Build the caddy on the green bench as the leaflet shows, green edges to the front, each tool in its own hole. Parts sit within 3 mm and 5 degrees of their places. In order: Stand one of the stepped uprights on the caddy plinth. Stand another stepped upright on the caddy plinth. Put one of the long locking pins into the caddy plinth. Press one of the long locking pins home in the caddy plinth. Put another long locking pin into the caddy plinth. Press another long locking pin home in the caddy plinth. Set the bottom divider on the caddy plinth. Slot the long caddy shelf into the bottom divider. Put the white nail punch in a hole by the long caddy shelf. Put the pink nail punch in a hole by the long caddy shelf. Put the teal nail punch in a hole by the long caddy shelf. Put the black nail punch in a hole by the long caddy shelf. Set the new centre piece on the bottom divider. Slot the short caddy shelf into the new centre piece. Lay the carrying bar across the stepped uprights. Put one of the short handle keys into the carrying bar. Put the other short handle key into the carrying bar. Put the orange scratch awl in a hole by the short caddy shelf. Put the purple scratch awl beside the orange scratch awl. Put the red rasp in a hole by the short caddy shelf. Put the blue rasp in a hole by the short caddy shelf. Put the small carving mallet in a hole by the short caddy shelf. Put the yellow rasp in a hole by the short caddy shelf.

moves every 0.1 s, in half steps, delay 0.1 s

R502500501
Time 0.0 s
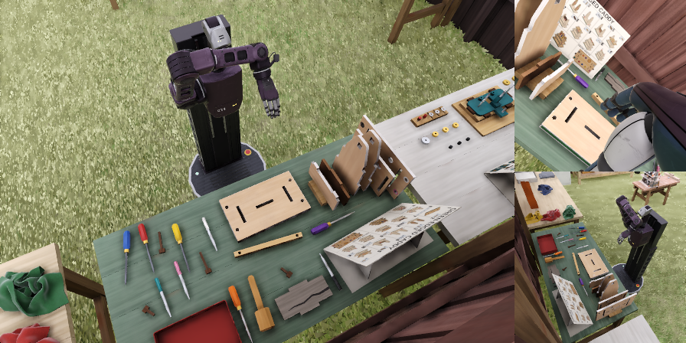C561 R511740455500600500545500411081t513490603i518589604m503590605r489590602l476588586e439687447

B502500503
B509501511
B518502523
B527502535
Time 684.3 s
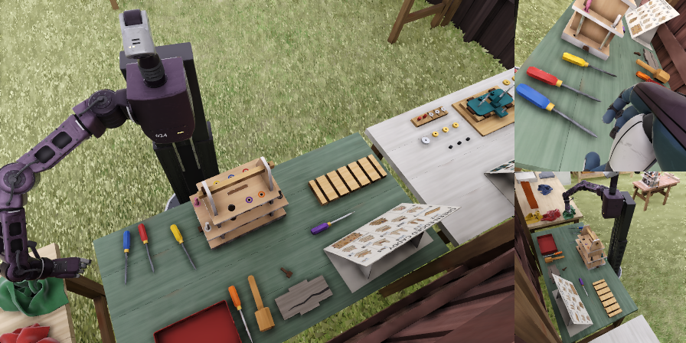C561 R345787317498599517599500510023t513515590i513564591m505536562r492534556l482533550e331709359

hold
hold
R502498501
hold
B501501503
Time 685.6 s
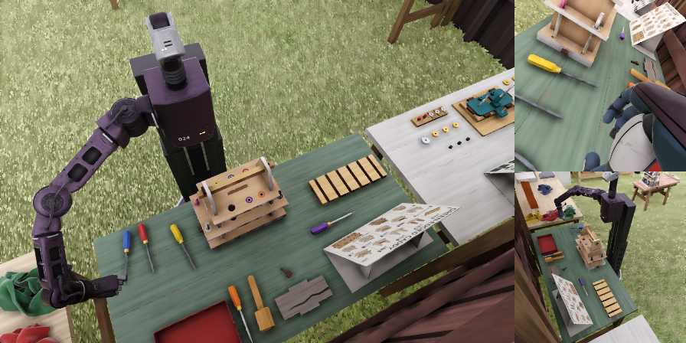C561 R397787298494599516594500533023t513515590i513564591m505536562r492534556l482533550e373709337

B520545576
B520546578
B520546579
B520546577
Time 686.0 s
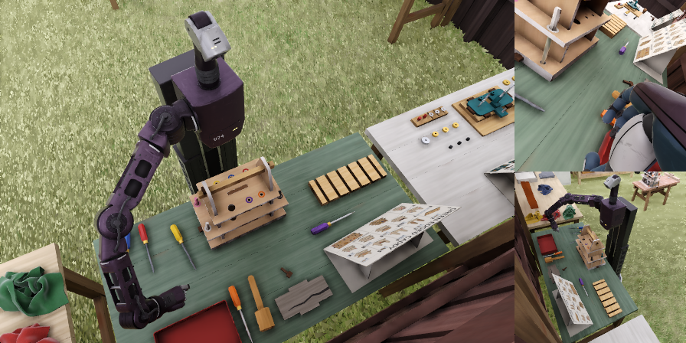C561 R452787293490598514584500554023t513515590i513564591m505536562r492534556l482533550e420709325

B520544574
B519541570
B517538565
B515533557
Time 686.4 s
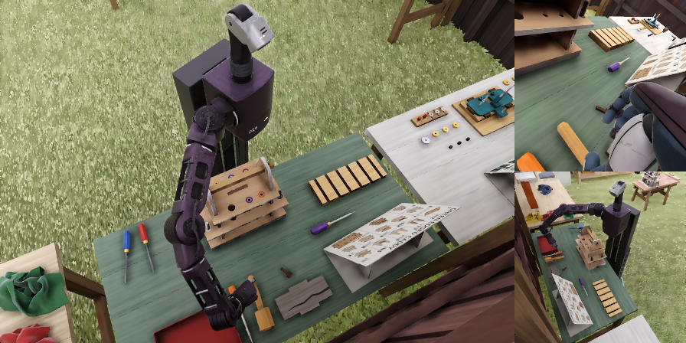C561 R497787298488598512572500569023t513515590i513564591m505536562r492534556l482533550e464709324

B513528547
B510522537
B508516527
B505509517
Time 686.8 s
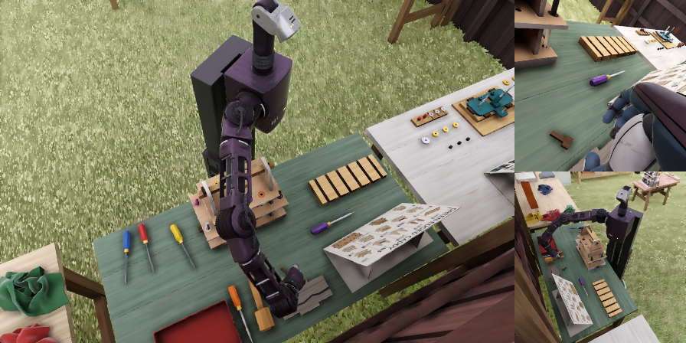C561 R529787308486598510562500579023t513515590i513564591m505536562r492534556l482533550e488709328

hold
hold
hold
hold
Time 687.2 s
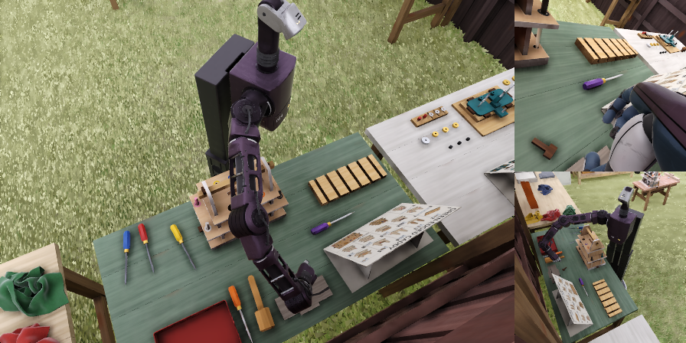C561 R531787309486599510561500579023t513515590i513564591m505536562r492534556l482533550e490709328

hold
hold
hold
hold
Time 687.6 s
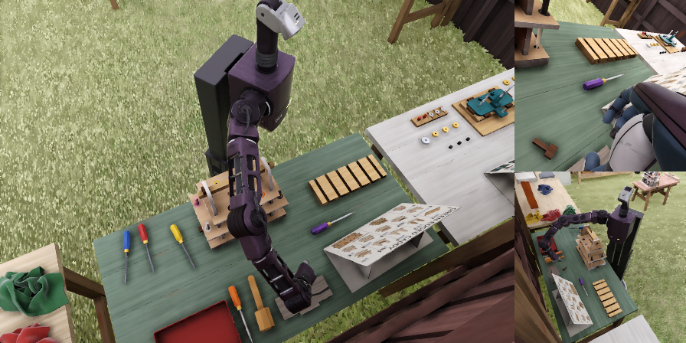C561 R531787309486599510561500579023t513515590i513564591m505536562r492534556l482533550e490709328

R498500504
R500508504e500512500
R501522503e502526501
R501538503e504540500
